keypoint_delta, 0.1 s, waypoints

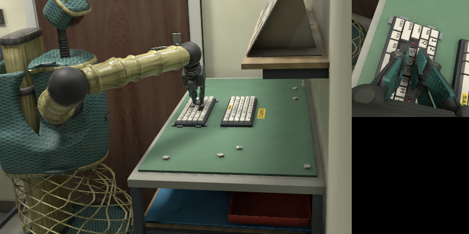R 49 541 1787, 12 84 53, 98 0 -21, 15. Base. Camera 600, -2 33 94, 100 7 0

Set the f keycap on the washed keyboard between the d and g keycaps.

R500499500506500498495500501 B500500501
